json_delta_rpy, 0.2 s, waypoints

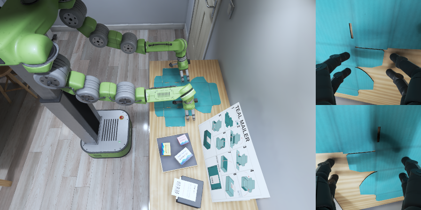R 711 -140 880, 23 17 -96, -1 99 17, 126, tips 19 -75 146, 18 74 147, -18 74 147, -18 -74 147. L 710 125 877, 24 -17 -96, 3 99 -16, 79, tips 19 50 147, 18 -45 147, -18 -45 147, -18 47 147. Base. Camera 495 -696 1867, 1 51 -86, 100 -3 -1

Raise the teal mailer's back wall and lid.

{"right": {"position": {"x": -1.8, "y": 0.7, "z": -7.2}, "rotation": {"roll": 0.1, "pitch": -0.2, "yaw": 0.1}, "thumb": {"thumb_x": -0.1, "thumb_y": 0.9, "thumb_z": 0.4}, "index": {"index_x": 0.0, "index_y": -0.2, "index_z": 0.1}, "middle": {"middle_x": 0.0, "middle_y": -0.2, "middle_z": 0.1}, "ring": {"ring_x": 0.0, "ring_y": 0.2, "ring_z": 0.1}}, "left": {"position": {"x": -2.7, "y": 0.1, "z": -8.1}, "rotation": {"roll": -0.2, "pitch": -0.2, "yaw": 0.0}, "grip": 0.58, "thumb": {"thumb_x": 0.0, "thumb_y": 1.0, "thumb_z": 1.0}, "index": {"index_x": 0.0, "index_y": 4.0, "index_z": 0.0}, "middle": {"middle_x": 0.0, "middle_y": 4.0, "middle_z": 0.0}, "ring": {"ring_x": 0.0, "ring_y": -5.0, "ring_z": 0.0}}, "base": {"forward": -0.2, "left": 0.0, "turn_left": 0.0}}
